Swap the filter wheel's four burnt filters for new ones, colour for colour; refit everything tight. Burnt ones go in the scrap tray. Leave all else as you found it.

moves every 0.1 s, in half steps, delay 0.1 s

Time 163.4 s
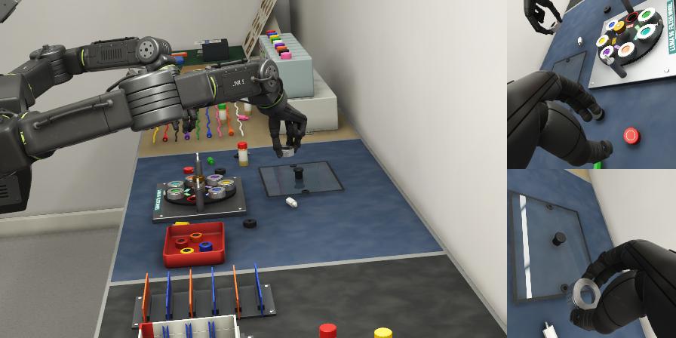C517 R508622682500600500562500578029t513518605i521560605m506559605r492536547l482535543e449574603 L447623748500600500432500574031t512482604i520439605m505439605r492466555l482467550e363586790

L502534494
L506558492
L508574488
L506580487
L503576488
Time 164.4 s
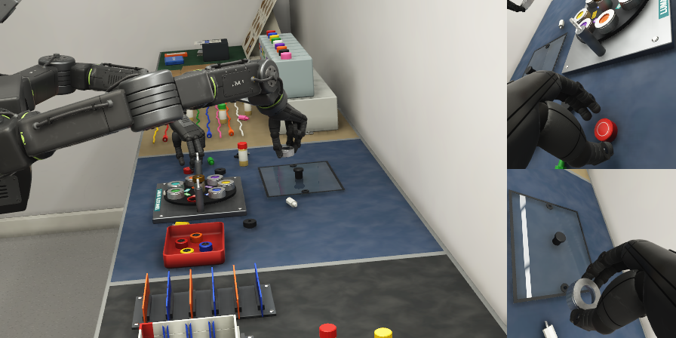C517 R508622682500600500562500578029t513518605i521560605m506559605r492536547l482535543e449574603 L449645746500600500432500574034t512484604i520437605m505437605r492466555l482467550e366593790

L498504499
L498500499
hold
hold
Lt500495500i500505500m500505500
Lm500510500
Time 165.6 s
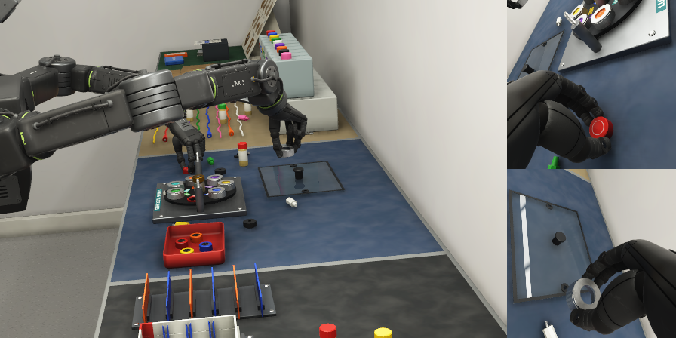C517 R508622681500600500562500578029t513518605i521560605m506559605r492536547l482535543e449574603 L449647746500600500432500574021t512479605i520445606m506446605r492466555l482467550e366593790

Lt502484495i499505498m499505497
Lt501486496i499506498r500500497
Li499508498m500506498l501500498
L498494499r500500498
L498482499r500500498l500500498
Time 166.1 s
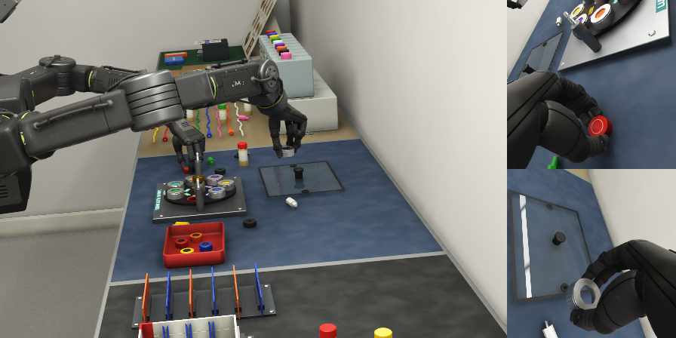C517 R508622682500600500562500578029t513518605i521560605m506559605r492536547l482535543e449574603 L449647746500600500432500574018t513476604i520444605m505446604r492466552l482467547e366593790

L499462497r500500498l500500498e501484498
L498438496e504476498
L498410496r500500498l500499498
L501404474500496500500
L507414432500490500500
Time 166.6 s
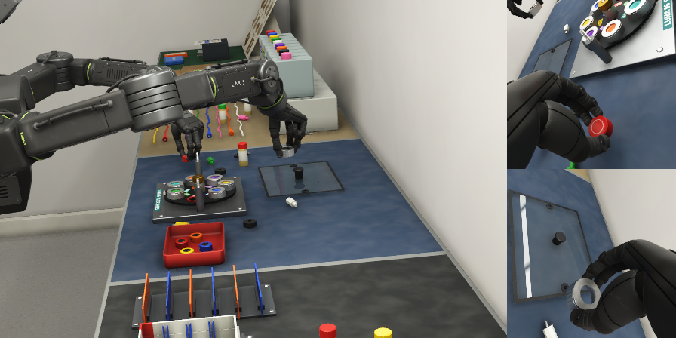C517 R508622682500600500562500578029t513518605i521560605m506559605r492536547l482535543e449574603 L449637746500600500432500574018t513476604i520445605m506446605r492467550l482466545e365590790

L511444391502484501500r500499499l500499499
L514470365500478500500
L514490355500476500500e587464464
L514496350498476499500e596460454
L514498350498478499500r500499499e606460439
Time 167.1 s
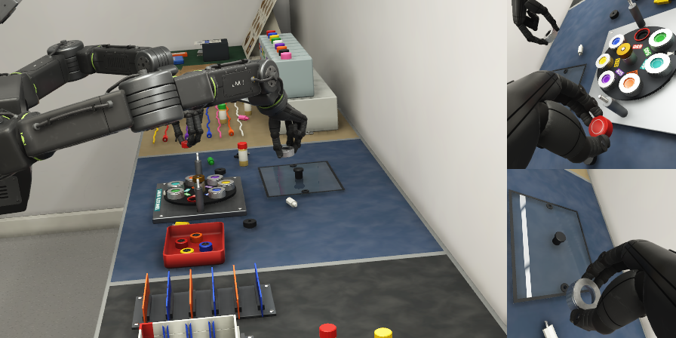C517 R508622681500600500562500578029t513518605i521560605m506559605r492536547l482535543e449574603 L452625723500600501423499564018t513476604i520445605m506446605r492466548l482465543e377583786

L514500350498476499500e611464425
L514502350498476499500e611466411
L514504350498476499500
L511522370498480499500
L508552406498486499500
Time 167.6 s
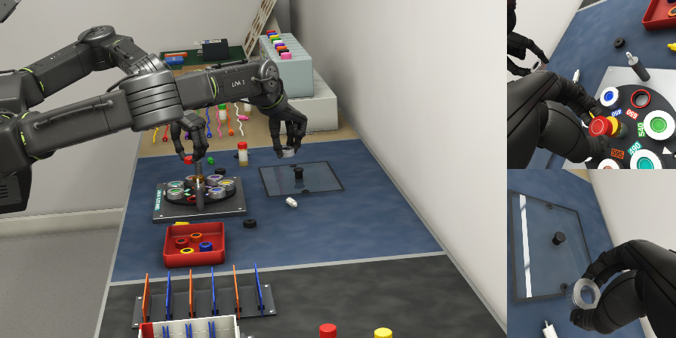C517 R508622681500600500562500578029t513518605i521560605m506559605r492536547l482535543e449574603 L456626690500600501413499549018t513476604i520445605m506446605r492465547l482465543e402574768

L503570446498492499500
L500568478
L499554494
L497540501
L497526501
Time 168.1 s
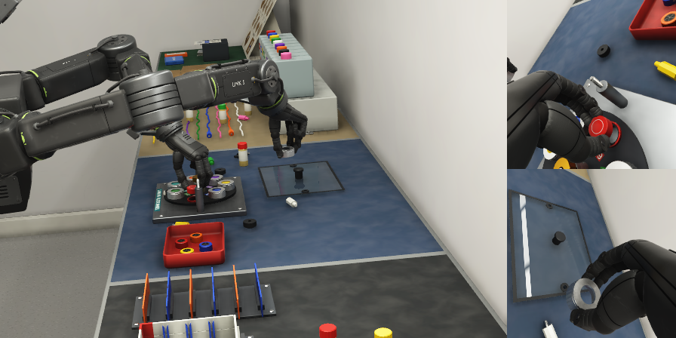C517 R508622681500600500562500578029t513518605i521560605m506559605r492536547l482535543e449574603 L457638677500600500410500543018t513476604i520445605m506446605r492465547l482465543e412580757

Le502502497
hold
hold
hold
L497502501
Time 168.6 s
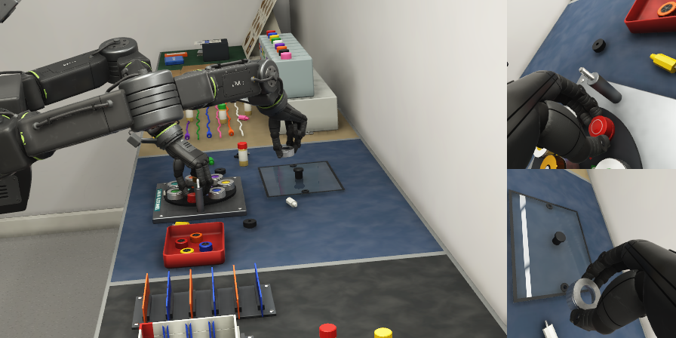C517 R508622681500600500562500578029t513518605i521560605m506559605r492536547l482535543e449574603 L457641677500600500410500543018t512476604i520445605m506446605r492465547l482465543e413581757

hold
L496502502
hold
hold
hold
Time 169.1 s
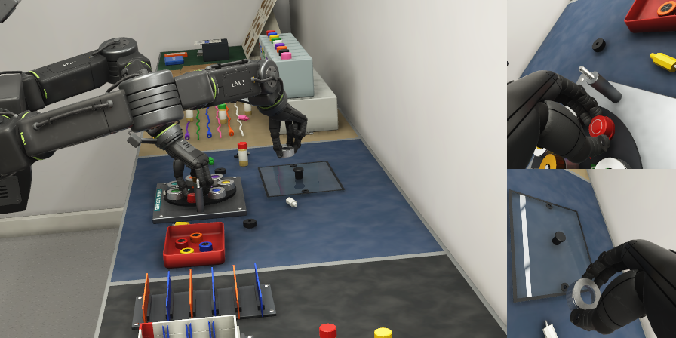C517 R508622681500600500562500578029t513518605i521560605m506559605r492536547l482535543e449574603 L457641677500600500410500543018t512476604i520445605m506446605r492465547l482465543e413581758

Lt501493498i499504499m500503499
L498500499500502500500t501500500i500501500m500500501
Lt500501500i500499500m500499500
R496500499 L498500499500504500500t500501500i500498500m500498500
R479500498 Lt500501500i500497500m500497500
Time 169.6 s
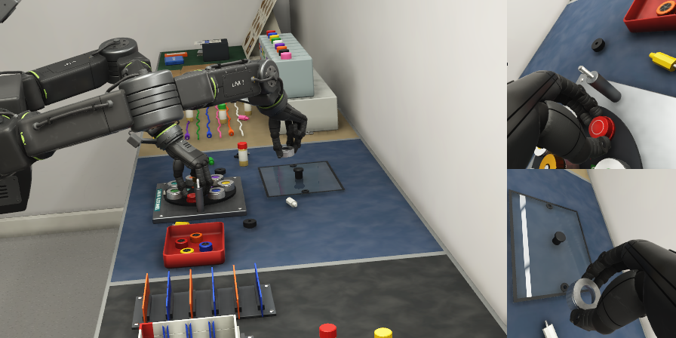C517 R508622681500600500562500578029t513518605i521560605m506559605r492536547l482535543e449574603 L457642677500600500410500544021t512478604i520444605m505446605r492465547l482465543e413581758

R459502496500498500500 L497496501500504500500t500502500i500497500m500496500
R432504493500496500500 L497480501t500502500m500495501
R412508491500494500500 L500460507
R391510489500492500500e480476451 L504444534500502500500i500499500r500501503l500501502
R376512486500492500500e478472451 L508436566501504498500t500501500m500499500
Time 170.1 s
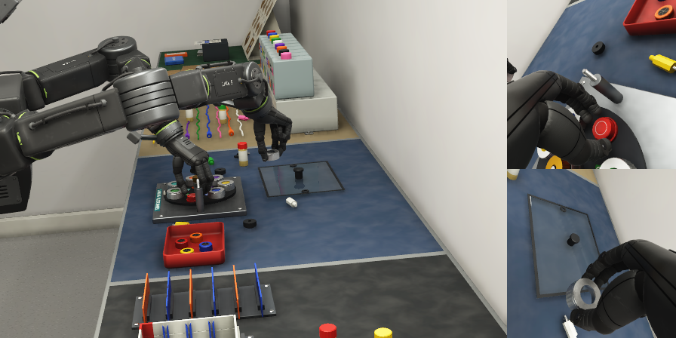C517 R498623680501600500560500580029t513518605i521560605m506559605r492536547l482535543e447572596 L457639677500600500411500546027t512480604i520441605m505440605r492465547l482465543e412580758

R368512488499492502500e478476454 L512440600500506500500r500502504l500502505
R365514489501490503500e479482459 L515448621500506500500r500501505l500500503
R368516488501490503500 L516458622500506500500t500501500l500500503
R377524489501492503500 L514466611500506500500r500499503
R412542491499494502500 L511472587l501501502
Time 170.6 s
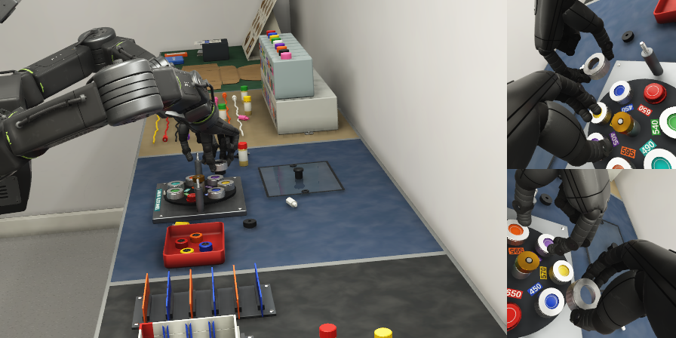C517 R469627678501600501555499584029t513518605i521560605m506559605r492536547l482535543e442566586 L460626699500600500413500549029t512481604i520440605m505440605r492467554l481466548e397576772

R448560494 L508480563503504499500
R478562497 L504490537
R491550499e512522511
R497536498 L499498502500500500500
R497526498
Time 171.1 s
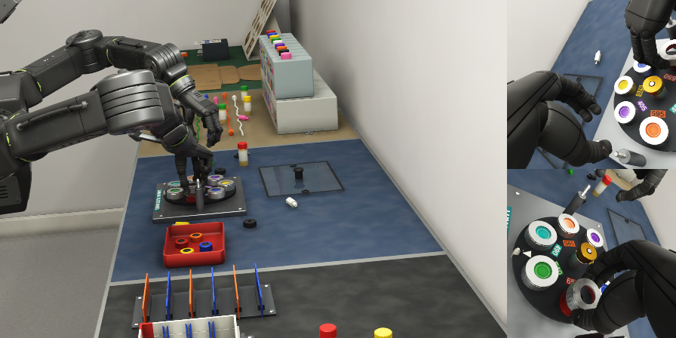C517 R457638677500600500553500585029t513518605i521560605m506559605r492536547l482535543e443571585 L462623712500600500414500552029t512482604i520440605m505440605r492466555l482467550e390577778

hold
R498506499
hold
hold
hold
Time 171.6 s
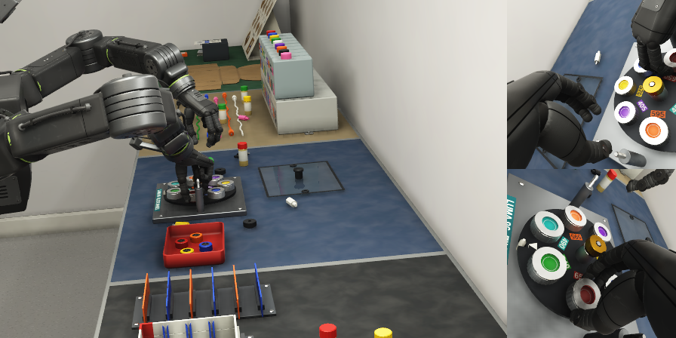C517 R457642676500600500553500585029t513518605i521560605m506559605r492536547l482535543e444572585 L462622712500600500414500552029t512482604i520440605m505440605r492466555l482467550e390577778

R498498499500498500500t502515497i499492499m499493498
Rt501505499i499497499m500498499
R498498499500496500500t500499500i500501500m500501500
Ri500501500
R497494501500500500500t500499500i500502500m500502500
R497486501500504500500t500498500i500502500m500503500
